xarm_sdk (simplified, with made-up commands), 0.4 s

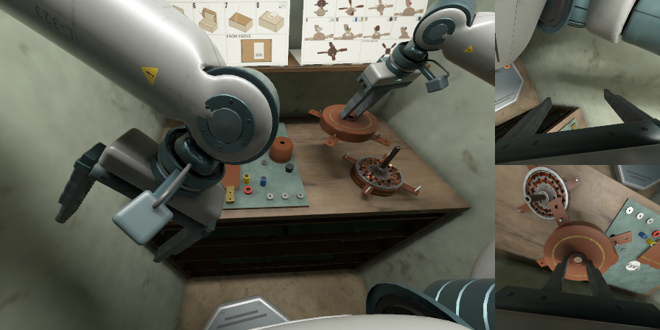R 568 -438 252, 38 4 -93, -10 99 1, 44. L 276 146 290, 2 71 -70, 30 67 68, 128. Base. Camera 134 -19 555, 67 -13 -73, -19 -98 0
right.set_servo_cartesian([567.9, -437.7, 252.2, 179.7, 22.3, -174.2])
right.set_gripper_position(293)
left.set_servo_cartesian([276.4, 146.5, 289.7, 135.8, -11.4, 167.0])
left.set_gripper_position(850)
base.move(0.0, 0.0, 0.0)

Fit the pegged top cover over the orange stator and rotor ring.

right.set_servo_cartesian([517.3, -558.9, 249.2, 180.1, 22.1, -174.5])
right.set_gripper_position(226)
left.set_servo_cartesian([276.1, 146.6, 289.8, 135.8, -11.4, 166.9])
base.move(0.2, 0.0, 0.0)
